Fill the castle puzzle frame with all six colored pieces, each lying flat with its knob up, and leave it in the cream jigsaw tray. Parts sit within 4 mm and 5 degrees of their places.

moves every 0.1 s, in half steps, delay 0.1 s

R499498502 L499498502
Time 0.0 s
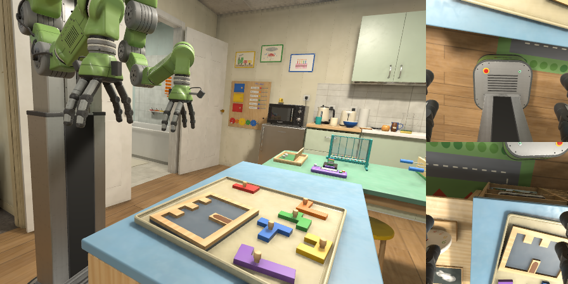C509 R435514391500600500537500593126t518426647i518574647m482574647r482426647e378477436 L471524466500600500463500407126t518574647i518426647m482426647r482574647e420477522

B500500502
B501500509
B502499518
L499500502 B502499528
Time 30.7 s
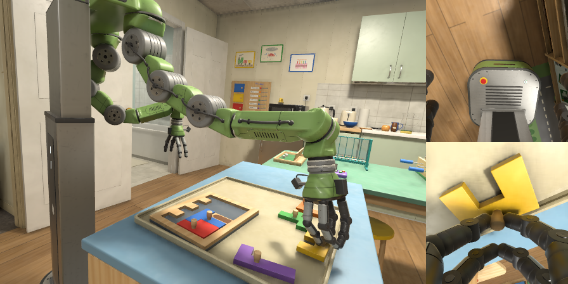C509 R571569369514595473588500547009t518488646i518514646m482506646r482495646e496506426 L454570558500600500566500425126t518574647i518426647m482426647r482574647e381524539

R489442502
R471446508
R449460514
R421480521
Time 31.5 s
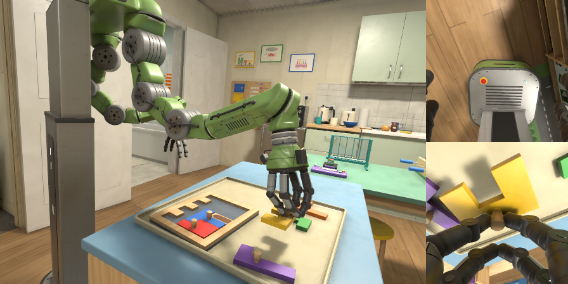C509 R547557376515595473588499547009t518488646i518514646m482506646r482495646e479518434 L454570558500600500566500425126t518574647i518426647m482426647r482574647e381524539

R386500531
R384502530
R384502530
R386500531502502501500
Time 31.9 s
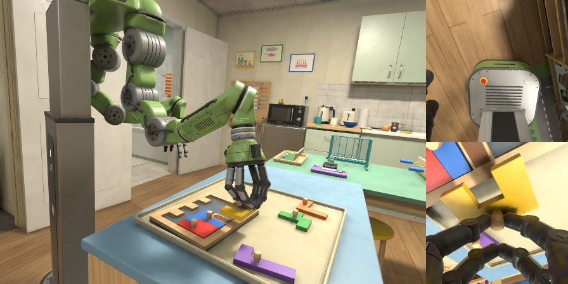C509 R524557382516595473588499547009t518488646i518514646m482506646r482495646e461526443 L454570558500600500566500425126t518574647i518426647m482426647r482574647e382524539

R386500531
R389502531
R394504530
R412508523
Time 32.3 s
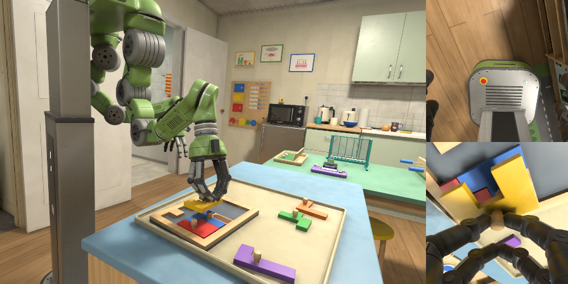C509 R501557389516595473588499547009t518488646i518514646m482506646r482495646e445530455 L454570558500600500566500425126t518574647i518426647m482426647r482574647e382524539

R434516518
R462526511
R481532505
R493530502
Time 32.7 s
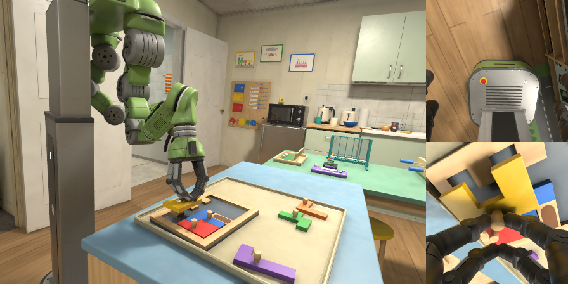C509 R489560392515595473588499547009t518488646i518514646m482506646r482495646e436531464 L454570559500600500566500425126t518574647i518426647m482426647r482574647e382524539

R497522500
hold
R497502500
hold
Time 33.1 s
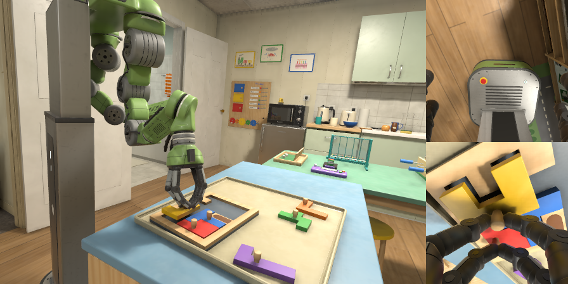C509 R489564392515595473589499547009t518488646i518514646m482506646r482495646e435532465 L454570558500600500566500425126t518574647i518426647m482426647r482574647e382524539

hold
R497500500500502500500
R497502500499504502500
R497506500
R497508500500502500500
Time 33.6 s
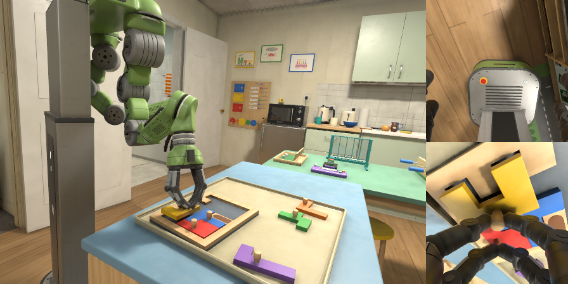C509 R489565392514595472589500545009t518488646i518514646m482506646r482495646e435532465 L454570558500600500566500425126t518574647i518426647m482426647r482574647e382524539

R497510500
R500508500
R500508500
hold
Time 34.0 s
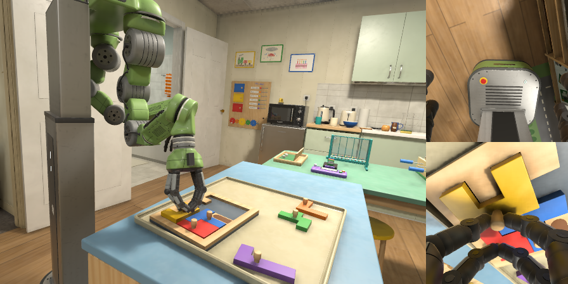C509 R489567392514595473590500545009t518488646i518514646m482506646r482495646e434533466 L454570558500600500566500425126t518574647i518426647m482426647r482574647e382524539

R497502500
hold
hold
hold
R498502499
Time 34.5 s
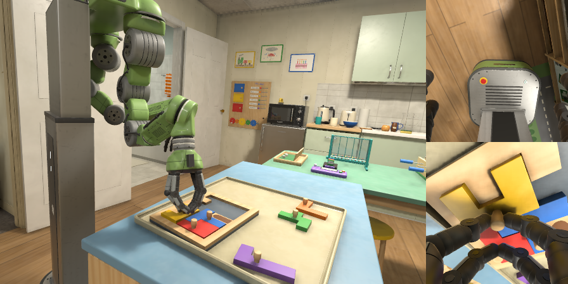C509 R488568392514595472590500545009t518488646i518514646m482506646r482495646e434533466 L454570558500600500566500425126t518574647i518426647m482426647r482574647e382524539

R498506499t500508497i500488495m500489495r500512494
Rt500503499i500496498m500496498r500504498
R498502499t500499500i500501500m500501500r500499500
Rt500499500i500501500m500501500r500499500
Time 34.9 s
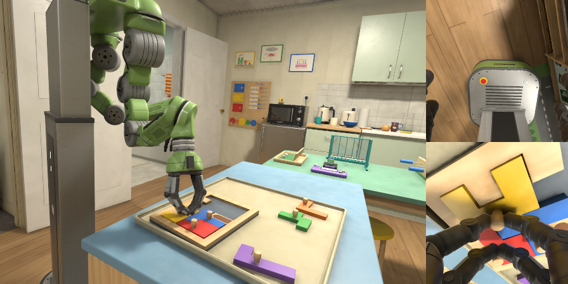C509 R488569392514595473590500544011t518488646i518514646m482507646r482495646e434533466 L454570558500600500566500425126t518574647i518426647m482426647r482574647e382524539

R499498502t500498500i500501500m500502500r500498500
Rt500498500i500502500m500502500r500498500
Rt500494500i500505500m500507500r500493500
Rt500494500i500506500m500510500r500488500
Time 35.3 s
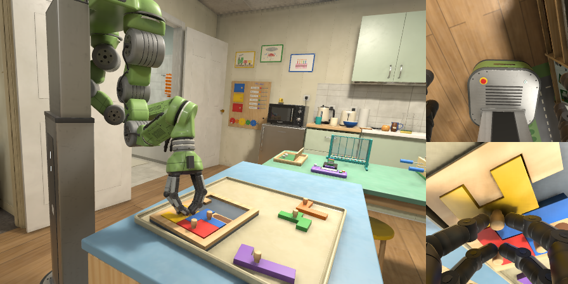C509 R488569392514595472590500545015t518485646i518516646m482509646r482492646e434533466 L454570559500600500566500425126t518574647i518426647m482426647r482574647e382524539

Rt500497500i500503500
Ri500500501
R498492499i500499500
R498478499
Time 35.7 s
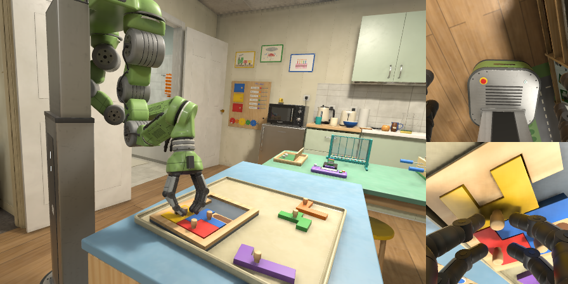C509 R488569392514595473590500545024t518481647i518520647m482519646r482482646e434533466 L454570558500600500566500425126t518574647i518426647m482426647r482574647e382524539

R500468497500502500500
R505466494502506501500
R517472481504516501500
R536486459509532502500
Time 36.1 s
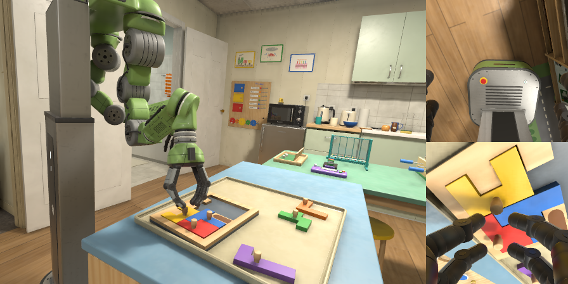C509 R489562391512595473591500542023t518481647i518520646m482519646r482481646e436532464 L454570559500600500566500425126t518574647i518426647m482426647r482574647e382524539

R553498440512548504500
R569500422516562505500
R579500412519572502500
R582500409520576497500
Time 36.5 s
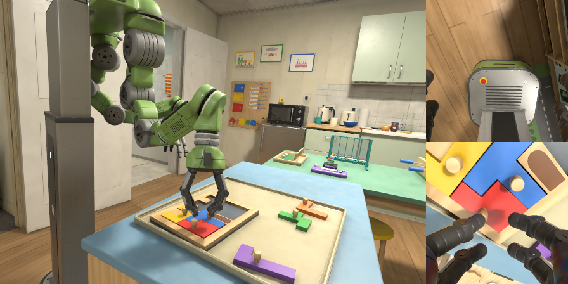C509 R501562378500598480600501505023t518481647i518520646m482519646r482481646e450529447 L454570559500600500566500425126t518574647i518426647m482426647r482574647e382524539

R579500412519576495500
R577498415516574492500e580438395
R568500426513566490500e562440412
R554508443510554490500
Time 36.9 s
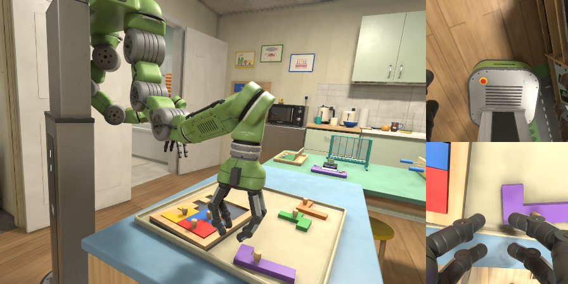C509 R518563360495600495588502453023t518481647i518520646m482519646r482481646e470518423 L454570558500600500566500425126t518574647i518426647m482426647r482574647e381524539

R533516463506538492500
R517518481500520493500
R505516494499508494500
hold
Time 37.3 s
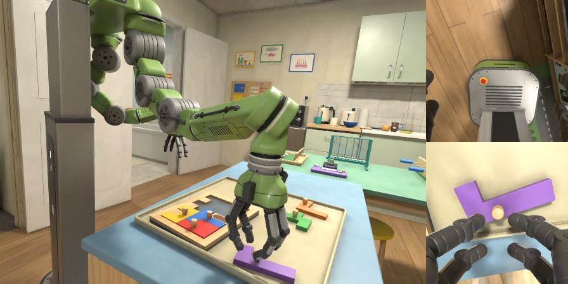C509 R525566353499600501575501433023t518481647i518520646m482519646r482481646e477510412 L454570558500600500566500425126t518574647i518426647m482426647r482574647e381524539

R499502502
hold
hold
hold
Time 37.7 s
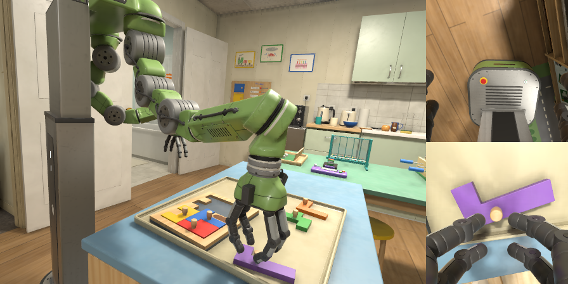C509 R525567353500600500574500433023t518481647i518520646m482519646r482481646e477511412 L454570558500600500566500425126t518574647i518426647m482426647r482574647e382524539

R497504500
R497510500t500503500i500498500m500498500r500502500
R497516500t500505500i500495500m500496500r500504500
R497520500t500505500r500504500
R497520500t500505500i500495500m500496500r500505500
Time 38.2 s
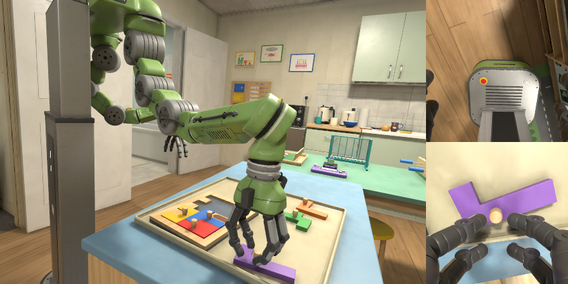C509 R525569353500600500574500433018t518483647i518518646m482517646r482482646e477512413 L454570558500600500566500425126t518574647i518426647m482426647r482574647e382524539

R497512500t500502500i500495500m500496500r500505500
Rt500499500i500498500m500496500
Ri500501500m500496500r500505500
R499500502m500496500r500505500
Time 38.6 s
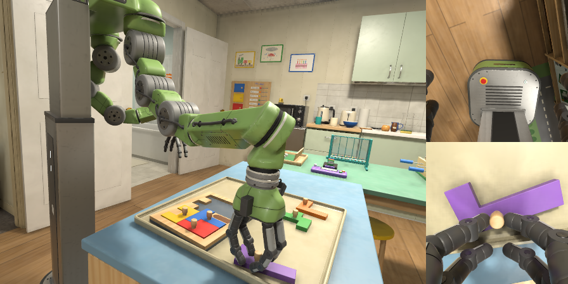C509 R525572353500600500574500433012t518486647i518514647m482513646r482488646e477512413 L454570558500600500566500425126t518574647i518426647m482426647r482574647e382524539

Rm500496500r500505500
Rm500496500r500505500
R497498500m500496500r500504500
Ri500499500m500496500
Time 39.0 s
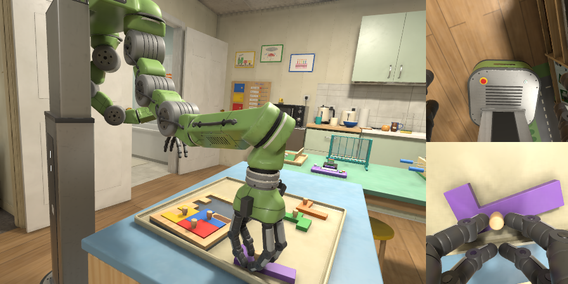C509 R525572353500600500574500433014t518485647i518515647m482508646r482493647e477512413 L454570558500600500566500425126t518574647i518426647m482426647r482574647e382524539

Rt500505499i500493498m500495498r500506498
Rt500503500i500497500m500497500r500502500
Rt500501500m500498499r500503499
R499496502t500505498i500492497m500492496r500509496
R499484502t500509496i500486494m500485493r500515492
R499470502500498500500t500512495i500483492m500482491r500518490
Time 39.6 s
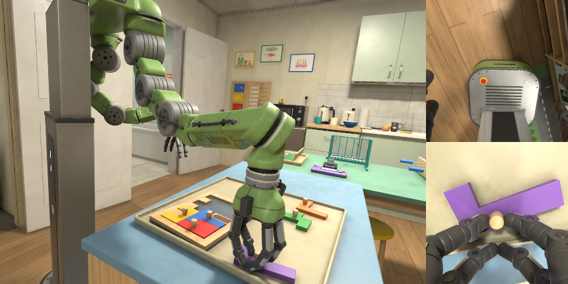C509 R525572353500600500574500433012t518486647i518514647m482507647r482494647e477513413 L454570558500600500566500425126t518574647i518426647m482426647r482574647e382524539

R498452503t500511495
R497444508500494500500t500511495r500518491
R496446515500478500500
R497460528500462500500
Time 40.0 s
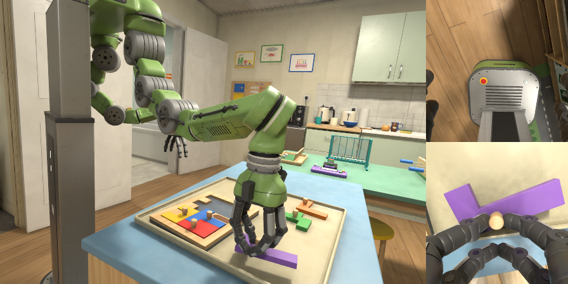C509 R525564353500600500576500435009t518487646i518513646m482506646r482495646e477511413 L454570558500600500566500425126t518574647i518426647m482426647r482574647e382524539

R499478542500442500500
R499492554502426501500
R498498562502416501500
R498498566500414500500
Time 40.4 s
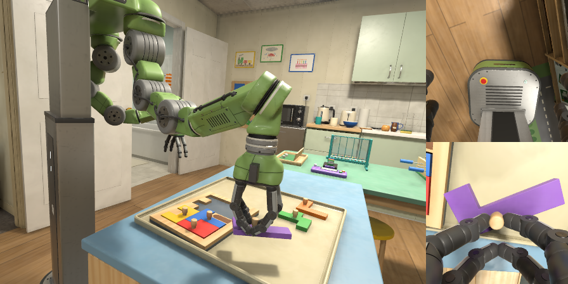C509 R525558361500600500595499469009t518487646i518513646m482506646r482495647e475512418 L454570558500600500566500425126t518574647i518426647m482426647r482574647e382524539

R498500569500412500500
R498500572500412503500
R497500573500412503500
R498500576502412501500
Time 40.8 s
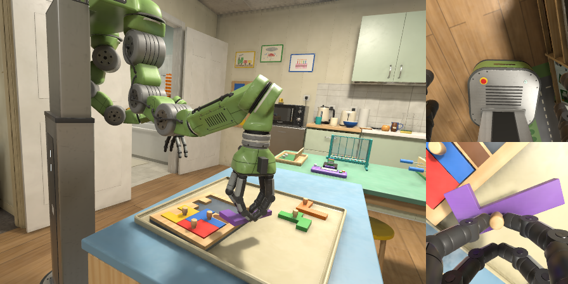C509 R525558376501600499595500531009t518487646i518513646m482506646r482495647e471515428 L454570558500600500566500425126t518574647i518426647m482426647r482574647e382524539

R496500578502412501500
R494498578502412501500e474492548 Le500502500
R492498580502412501500
R491500581502412501500
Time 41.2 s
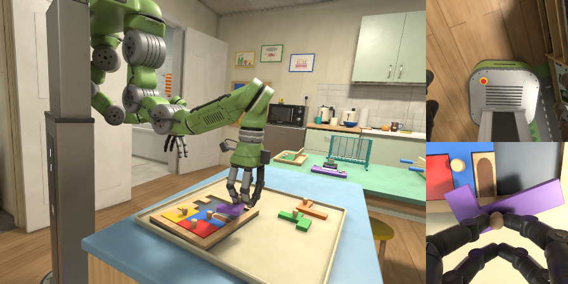C509 R525558392500600499558500582009t518487646i518513646m482506646r482495647e466515439 L454570558500600500566500425126t518574647i518426647m482426647r482574647e382524539

R488502582502414501500
R487498580502414501500
R482498579502414501500
R483500575502420501500
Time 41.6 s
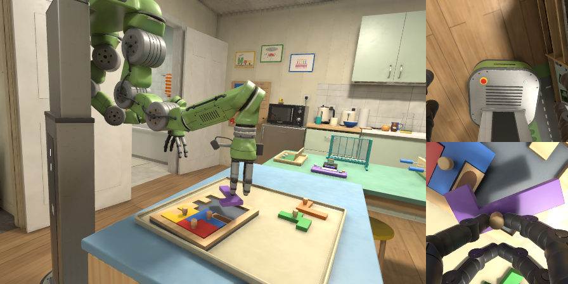C509 R523558409500600499498501600009t518487646i518513646m482506646r482495647e459514448 L454570559500600500566500425126t518574647i518426647m482426647r482574647e382524539

R484508561502434501500
R488514546500450500500
R492524527500470500500
R496528512503486500500
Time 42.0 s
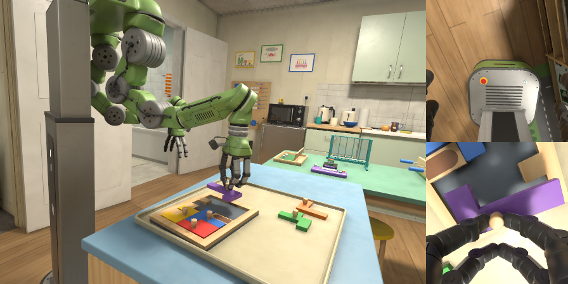C509 R520560422500600499451501587009t518487646i518513646m482506646r482495647e452514455 L454570559500600500566500425126t518574647i518426647m482426647r482574647e382524539

R498526503
R497520500
hold
hold
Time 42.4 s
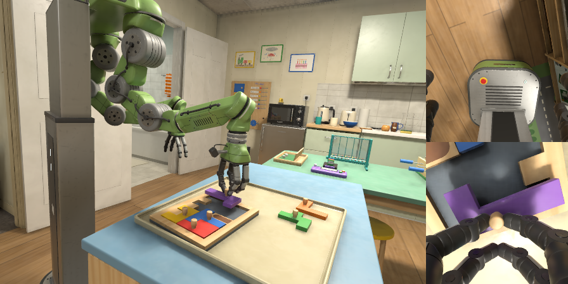C509 R520566424500600500445500584009t518487646i518513646m482506646r482495647e451516455 L454570558500600500566500425126t518574647i518426647m482426647r482574647e382524539

hold
hold
R500500497498504499500
R499502494498506499500
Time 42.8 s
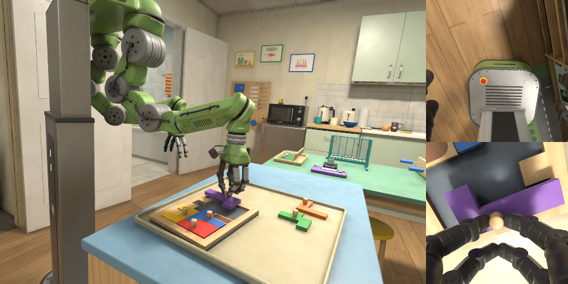C509 R520566423500600500446500584009t518487646i518513646m482506646r482495647e451517455 L454570559500600500566500425126t518574647i518426647m482426647r482574647e382524539

R501506496
R500508497500502500500
R498508499
R497508500
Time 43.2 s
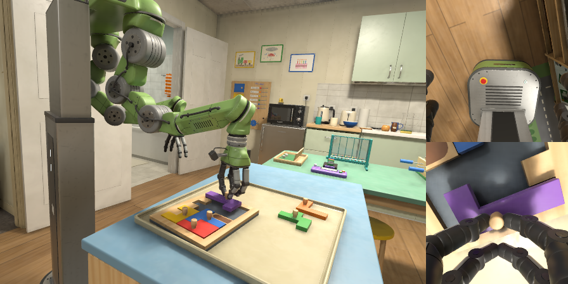C509 R520568423500600500448500585009t518487646i518513646m482506646r482495647e451517455 L454570558500600500566500425126t518574647i518426647m482426647r482574647e382524539

R496506502
R497504500
R497502500
hold
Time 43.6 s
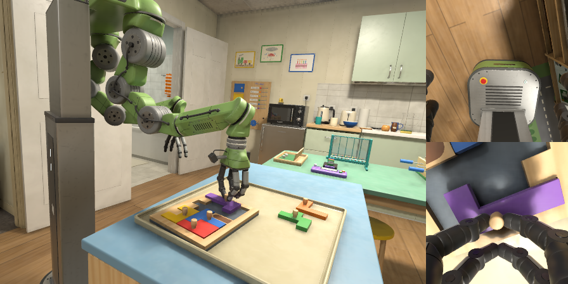C509 R520569423500600500448500585009t518487646i518513646m482506646r482495647e451518455 L454570559500600500566500425126t518574647i518426647m482426647r482574647e382524539

hold
hold
R498502499
R497506500t500508496i500488495m500487494r500513493
R498506503t500503499i500496499m500495498r500505498
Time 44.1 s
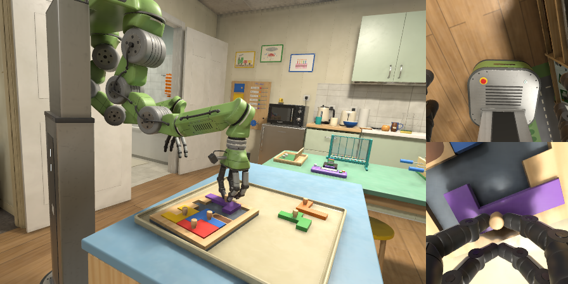C509 R520570423500600500448500585009t518487646i518513646m482506646r482495647e451518455 L454570559500600500566500425126t518574647i518426647m482426647r482574647e382524539

Rt500499500i500501500m500501500r500499500
Rt500499500r500499500
R498498503t500498500i500502500m500502500r500498500
Rt500498500i500502500m500502500
Rt500495500i500506500m500507500r500494500
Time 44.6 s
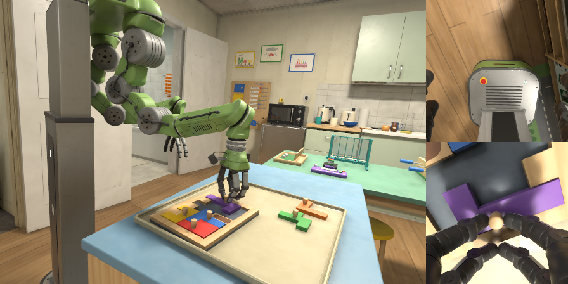C509 R520570423500600500448500585014t518485646i518514646m482508647r482493647e451519455 L454570558500600500566500425126t518574647i518426647m482426647r482574647e382524539

R498498499t500494500i500506500m500511500r500488500
Rt500497500i500503500
hold
Rt500501500
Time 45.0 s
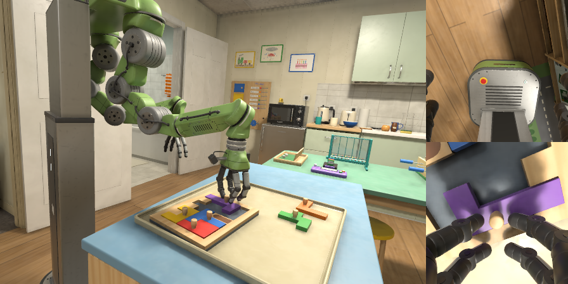C509 R520570423500600500448500585025t518479647i518520646m482517647r482484647e451519455 L454570559500600500566500425126t518574647i518426647m482426647r482574647e382524539

R497490500
R497478500
R502468501
R509462502500502500500
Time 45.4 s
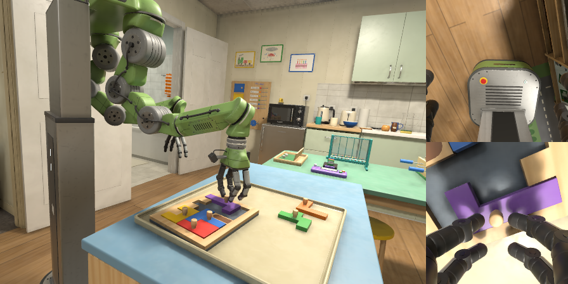C509 R520568423500600500448500585023t518480647i518520646m482519647r482481647e451518455 L454570558500600500566500425126t518574647i518426647m482426647r482574647e382524539

R526470502501506498500
R551484506502510497500
R576494510504514495500e556492482
R598496514503516492500
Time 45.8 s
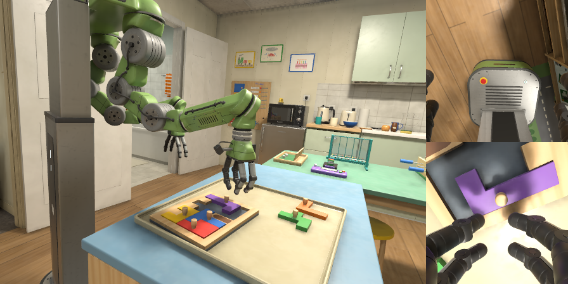C509 R526563424501600500452500587023t518480647i518520646m482520647r482481647e456516454 L454570559500600500566500425126t518574647i518426647m482426647r482574647e382524539

R612498515503520490500
R616496516503522490500
R617494518503520490500
R615494517502520487500
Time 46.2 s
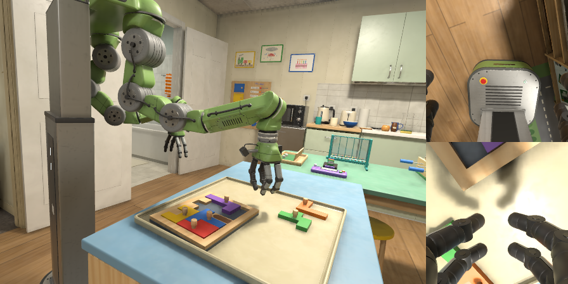C509 R548563427506600502464500593023t518480647i518520646m482520647r482481647e473514450 L454570558500600500566500425126t518574647i518426647m482426647r482574647e382524539

R614496516502522487500
R611496516502522487500
R598498514501518488500
R579506512500514490500
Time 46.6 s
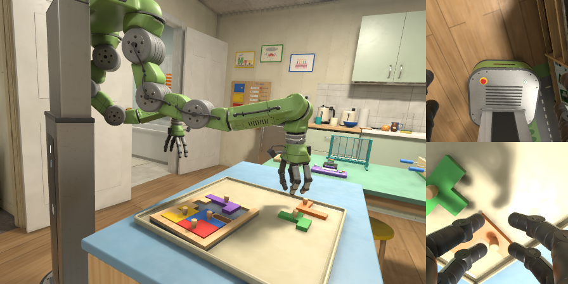C509 R573563430512599503478500598023t518480647i518520646m482520647r482481647e491509448 L454570558500600500566500425126t518574647i518426647m482426647r482574647e382524539

R551512509500510493500
R525516504500506493500
R507512500
hold
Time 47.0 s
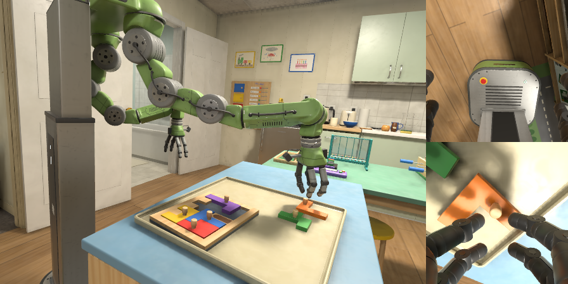C509 R585565432516599502486500599023t518480647i518520646m482520647r482481647e500505448 L454570559500600500566500425126t518574647i518426647m482426647r482574647e381524539

R497500500
hold
hold
R497502500
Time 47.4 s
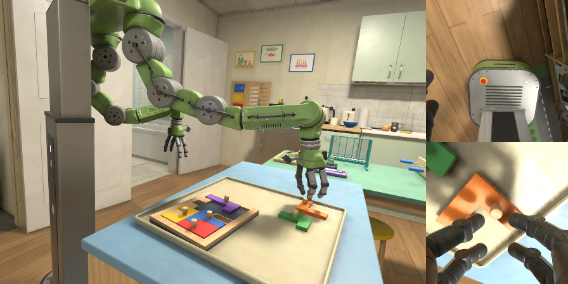C509 R586566432517598502486500599023t518480647i518520646m482520647r482481647e499506448 L454570558500600500566500425126t518574647i518426647m482426647r482574647e381524539

R497508500t500503500i500498500m500497500r500504500
R496516499t500505500i500495500m500495500r500506500
R498520499t500505500m500495500r500506500
R498518499t500505500i500495500m500495500r500506500
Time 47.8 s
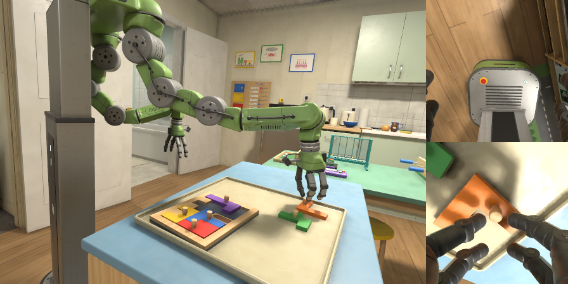C509 R586568432517598502486500599019t518483647i518518646m482517647r482483647e499507448 L454570559500600500566500425126t518574647i518426647m482426647r482574647e382524539

R498512499t500505500i500495500m500495500r500506500
Rt500501500i500495500m500495500r500506500
Rt500499500i500500499m500494500r500506500
Rm500494500r500506500
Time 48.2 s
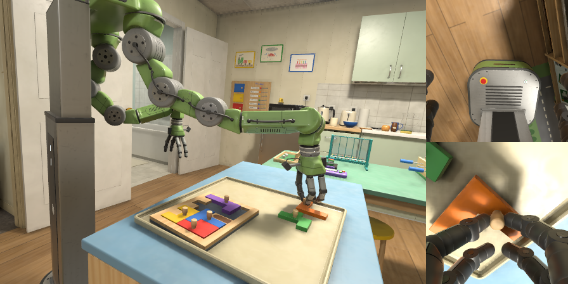C509 R586571432517598502486500599012t518487647i518514647m482512647r482490647e499507448 L454570558500600500566500425126t518574647i518426647m482426647r482574647e382524539

Ri500501500m500494500
Rt500505498i500494498m500496497r500505497
R497498500t500509497i500487496m500490495r500511494
Rt500513495i500481493m500484491r500517490
Ri500482493
